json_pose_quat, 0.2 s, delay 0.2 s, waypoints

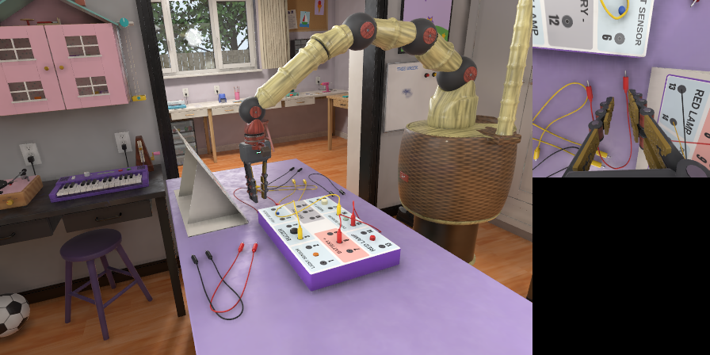R 791 148 66, 0 0 -100, 93 37 0, 26. Base. Camera 847 1167 490, -8 -94 -34, -99 11 -6
{"arm": {"position": [0.791, 0.148, 0.066], "rotation": [0.001, 0.563, 0.827, -0.001], "gripper": 0.026}, "base": [0.000, 0.000, 0.000]}

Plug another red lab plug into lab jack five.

{"arm": {"position": [0.795, 0.162, 0.022], "rotation": [0.002, 0.569, 0.823, 0.003]}}
